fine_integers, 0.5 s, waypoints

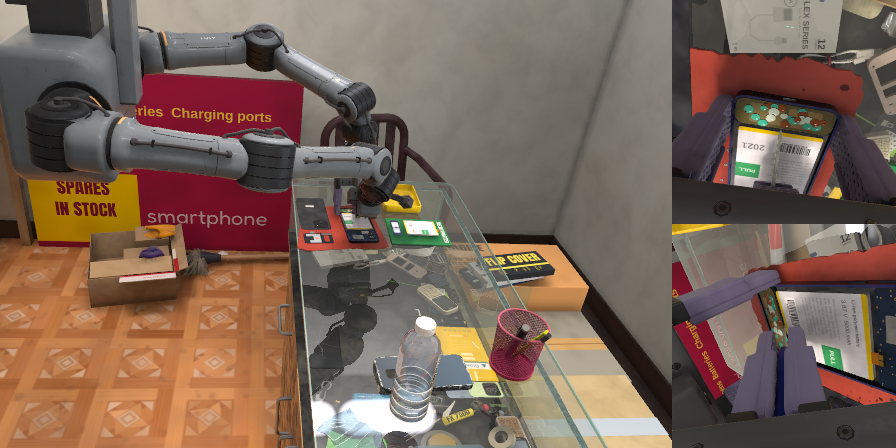R 619 85 1003, -6 71 -70, -2 -70 -71, 9. L 615 127 976, 1 -12 -99, 100 8 0, 75. Base. Camera 362 -1234 1723, 13 86 -50, 99 -10 9
61925,8467,100340,-23445,-69,821,906,61490,12713,97558,20695,22437,-1206,7518,0,0,0

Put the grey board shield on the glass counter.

61819,9478,100132,-23443,33,778,0,61490,12715,97581,20688,22432,-1191,7025,2,11,-4
